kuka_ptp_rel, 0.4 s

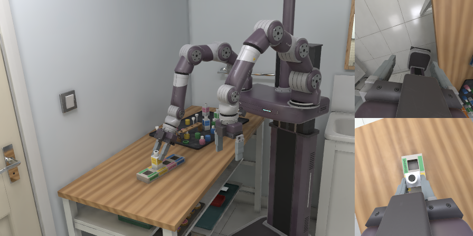R joints 5 52 24 91 -18 -22 -2, 570 -204 86, 57 7 -82, 25 -96 9, 36. L joints -2 33 17 93 0 37 2, 482 172 212, 0 0 -100, 0 -100 0, 94. Torso joints 799. Base. Camera 1270 996 742, -53 -78 -32, -81 58 -5

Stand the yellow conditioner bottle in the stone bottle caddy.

R: PTP_REL {A1 0.12, A2 1.17, A3 0.23, A4 -0.87, A5 0.20, A6 -0.49, A7 -0.35}
R: GRIP(30.6)
L: PTP_REL {A1 0.02, A2 0.05, A3 -0.02, A4 -0.05, A5 0.01, A6 0.03, A7 -0.03}
